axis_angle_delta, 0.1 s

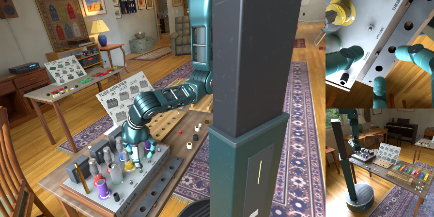R 93 295 152, 1 1 -100, -87 -49 -1, 48, tips 0 -33 152, 28 16 153, -28 16 152. Base. Camera -458 447 627, 80 -39 -45, -49 -86 -12

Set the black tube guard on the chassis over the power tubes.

position: -2.2 -4.7 -3.3; rotation: -0.50 0.71 0.50 0.4; gripper: 4.9; thumb: 0.0 0.0 0.0; index: 0.0 0.0 0.0; middle: 0.0 0.0 0.0
base: 0.0 0.0 0.0
